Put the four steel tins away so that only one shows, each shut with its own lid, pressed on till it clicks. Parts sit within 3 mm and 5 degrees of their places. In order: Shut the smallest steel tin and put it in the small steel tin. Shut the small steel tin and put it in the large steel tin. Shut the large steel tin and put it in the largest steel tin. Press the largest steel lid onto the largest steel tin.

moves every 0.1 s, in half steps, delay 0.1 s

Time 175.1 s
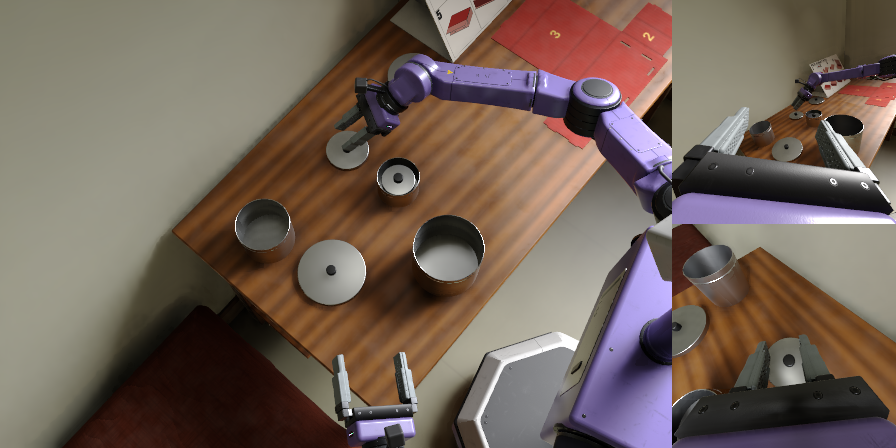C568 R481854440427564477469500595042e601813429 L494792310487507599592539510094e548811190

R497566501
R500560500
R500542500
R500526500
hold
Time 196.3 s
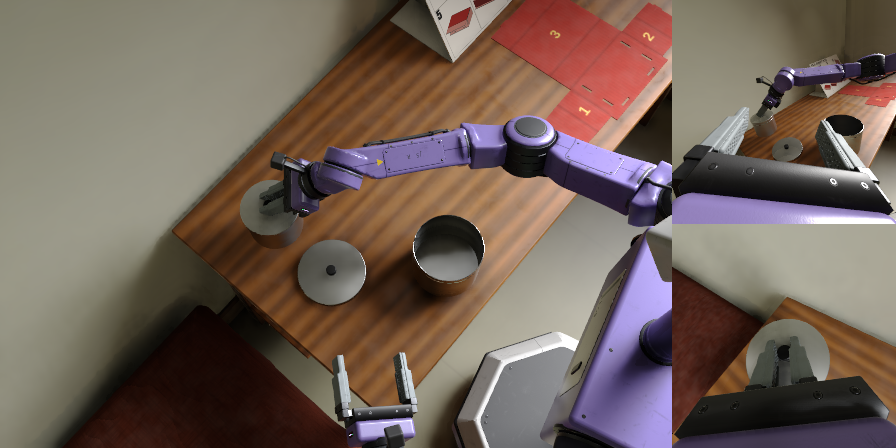C568 R447829395425566495494500600019e573804413 L494792310487507599592539510094e548811190

R625432521500464500500
R631438515500464500500
R637444509500466500500e608500569
R638450508499466502500
R640456504500466500500
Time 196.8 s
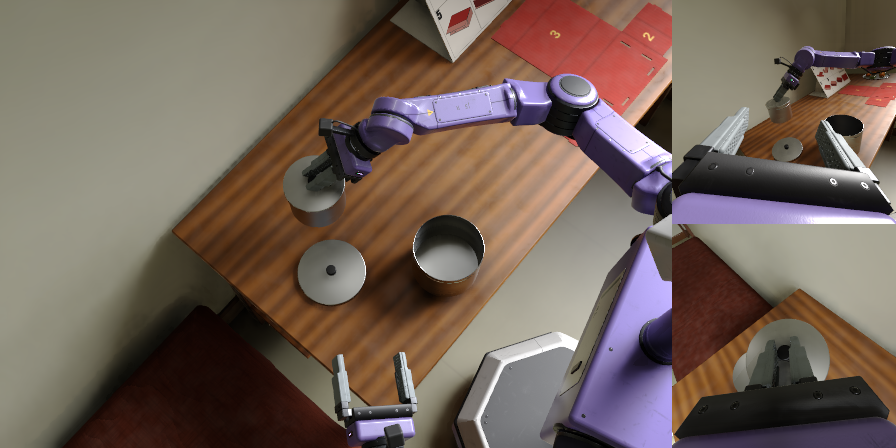C568 R472817399428566477470500595019e593803429 L494792310487507599592539510094e548811190

R641458502500464500500
R643464499500464500500
R644468497502464501500
R643476496502466501500e621476523
R635484496500466500500e616474515
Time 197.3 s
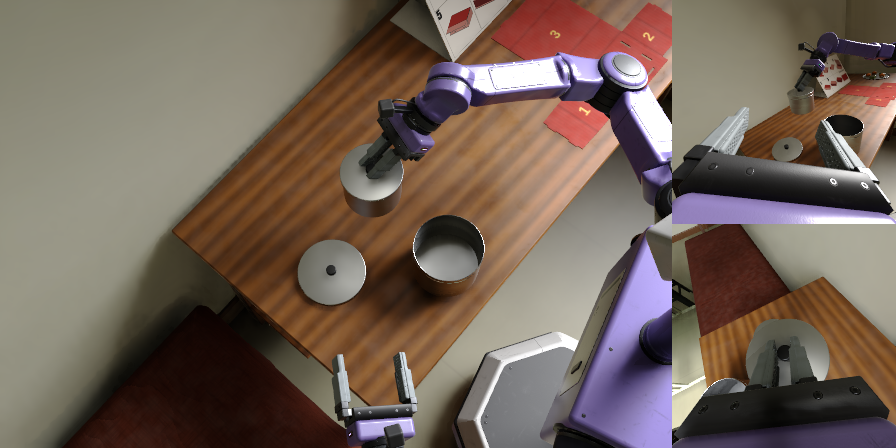C568 R501810400436566461448500586019e617800436 L494792310487507599592539510094e548811190

R612500496500472500500
R583512496500476500500
R550512496
R525508497
hold
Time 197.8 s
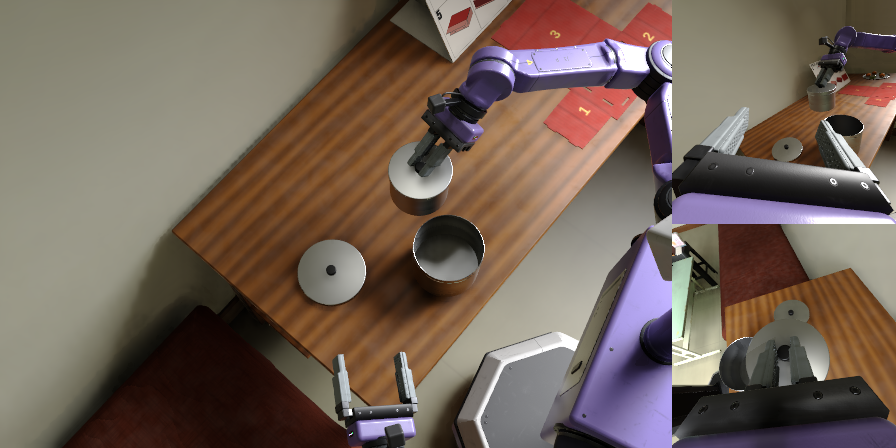C568 R519811399443566451435500576019e631797437 L494792310487507599592539510094e548811190

R504498500
hold
hold
hold
R501498498499500502500
hold
